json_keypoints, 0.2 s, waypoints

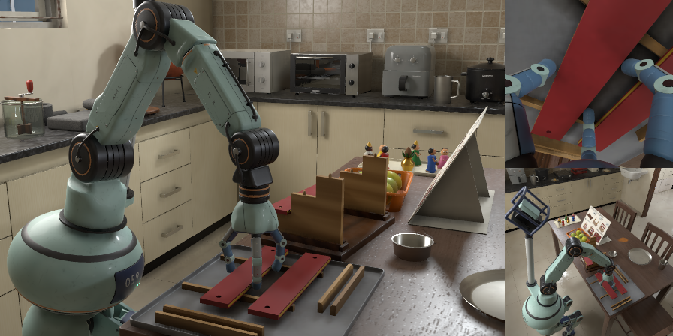R 413 -178 779, 0 0 -100, 99 -15 0, 90, tips 0 -53 147, 46 26 147, -46 26 147. Base. Camera 748 -1240 1261, -29 93 -24, 95 30 -1
{"arm": {"points": [412.8, -178.2, 899.0, 358.4, -169.9, 779.1, 466.8, -185.8, 778.9], "thumb": [0.0, -53.0, 146.8], "index": [45.7, 26.1, 146.8], "middle": [-45.8, 26.1, 146.7]}, "base": [0.0, 0.0, 0.000]}

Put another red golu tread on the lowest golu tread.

{"arm": {"points": [412.7, -178.2, 899.1, 369.5, -171.5, 779.2, 455.6, -184.2, 779.1], "thumb": [0.0, -45.0, 146.8], "index": [32.7, 19.2, 146.8], "middle": [-32.8, 19.1, 146.7]}}
